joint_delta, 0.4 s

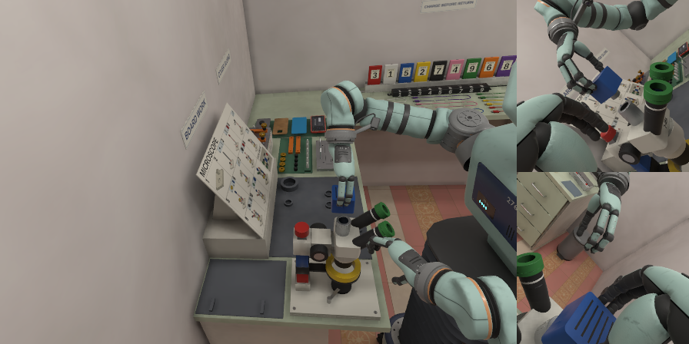R joints 96 48 -43 97 133 -101 26, 463 -28 1173, 4 -2 -100, 20 98 -1, 45, tips 13 10 105, 18 67 105, 3 67 105. L joints 51 78 -17 128 121 -55 8, 420 134 1124, 20 -42 -89, -36 81 -46, 54, tips 12 -6 105, 17 -73 105, 3 -73 105. Torso joints 224. Base. Camera 623 505 1681, 3 -79 -62, -99 5 -12

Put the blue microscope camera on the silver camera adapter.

R485483493521461526509485t501520497i500487498m500492498 L498500502500501501499501t500500500i500500500m500500500 B500500500
